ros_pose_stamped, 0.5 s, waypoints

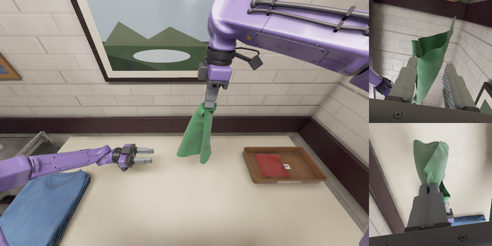R 478 -77 522, 0 6 -100, -100 -1 0, 2. L 469 156 243, 1 -100 -3, 100 1 0, 38. Base. Head 0 43. Camera 133 0 757, 73 0 -68, 0 -100 0
right_pose: {position: {x: 0.4781, y: -0.0769, z: 0.5223}, orientation: {x: -0.712, y: 0.702, z: 0.019, w: 0.022}}
right_gripper: {position: 0.0023}
left_pose: {position: {x: 0.4688, y: 0.1560, z: 0.2430}, orientation: {x: 0.504, y: 0.512, z: -0.489, w: 0.495}}
left_gripper: {position: 0.0382}
base: {forward: 0.0000, left: 0.0000, turn_left: 0.000}
head: {pan: 0.001, tilt: 0.750}

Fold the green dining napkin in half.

right_pose: {position: {x: 0.4834, y: -0.0758, z: 0.5219}, orientation: {x: -0.749, y: 0.661, z: -0.056, w: -0.001}}
right_gripper: {position: 0.0051}
base: {forward: 0.0001, left: 0.0000, turn_left: 0.000}
head: {pan: 0.000, tilt: 0.750}
